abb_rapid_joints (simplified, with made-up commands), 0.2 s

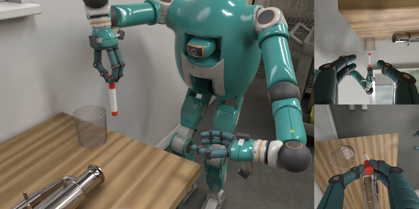R joints 107 38 -45 61 80 -105 -42, 628 -88 256, 3 16 -99, 6 98 17, 7, tips 0 -11 144, 12 13 147, -12 13 147. L joints 67 35 9 40 -80 102 -7, 609 213 120, 1 -98 -20, 100 -1 9, 48, tips 0 33 145, 12 -32 146, -12 -32 146. Torso joints 407. Camera 1222 442 570, -76 -46 -46, -53 85 1
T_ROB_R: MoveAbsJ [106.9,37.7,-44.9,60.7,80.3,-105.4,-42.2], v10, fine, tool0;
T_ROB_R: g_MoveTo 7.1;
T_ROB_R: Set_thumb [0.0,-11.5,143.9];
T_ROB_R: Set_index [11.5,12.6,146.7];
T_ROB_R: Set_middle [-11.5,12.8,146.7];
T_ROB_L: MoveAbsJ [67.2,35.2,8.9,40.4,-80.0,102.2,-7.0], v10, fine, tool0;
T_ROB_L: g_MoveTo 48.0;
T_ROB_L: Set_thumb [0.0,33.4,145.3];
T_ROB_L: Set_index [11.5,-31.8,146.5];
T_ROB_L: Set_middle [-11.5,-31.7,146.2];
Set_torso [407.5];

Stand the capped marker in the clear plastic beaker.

T_ROB_R: MoveAbsJ [108.6,42.5,-49.1,56.3,84.6,-106.0,-54.5], v300, fine, tool0;
T_ROB_R: g_MoveTo 0.0;
T_ROB_R: Set_thumb [0.0,1.3,138.0];
T_ROB_R: Set_index [11.5,1.9,142.6];
T_ROB_R: Set_middle [-11.5,2.1,142.5];
T_ROB_L: MoveAbsJ [67.2,35.1,8.8,40.0,-80.1,102.2,-7.2], v10, fine, tool0;
T_ROB_L: Set_thumb [0.0,33.5,144.8];
T_ROB_L: Set_index [11.5,-31.5,146.4];
T_ROB_L: Set_middle [-11.5,-31.8,146.2];
